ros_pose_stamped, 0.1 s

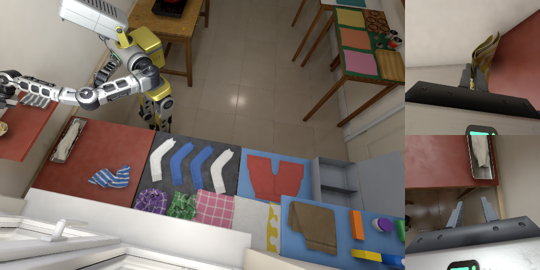R 352 -130 879, 64 0 -77, 59 -64 49, 39. L 708 -15 1249, 84 -9 -53, -53 6 -85, 9. Base. Camera 306 905 1980, -29 -32 -90, -77 64 2
right_pose: {position: {x: 0.3520, y: -0.1302, z: 0.8794}, orientation: {x: 0.852, y: 0.398, z: 0.308, w: 0.145}}
right_gripper: {position: 0.0395}
left_pose: {position: {x: 0.7075, y: -0.0154, z: 1.2495}, orientation: {x: -0.586, y: 0.651, z: -0.359, w: 0.322}}
left_gripper: {position: 0.0094}
base: {forward: 0.0000, left: 0.0000, turn_left: 0.000}

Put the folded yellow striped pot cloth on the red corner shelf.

right_pose: {position: {x: 0.3519, y: -0.1300, z: 0.8795}, orientation: {x: 0.852, y: 0.398, z: 0.309, w: 0.145}}
left_pose: {position: {x: 0.6963, y: -0.0184, z: 1.2344}, orientation: {x: -0.585, y: 0.651, z: -0.360, w: 0.323}}
left_gripper: {position: 0.0050}
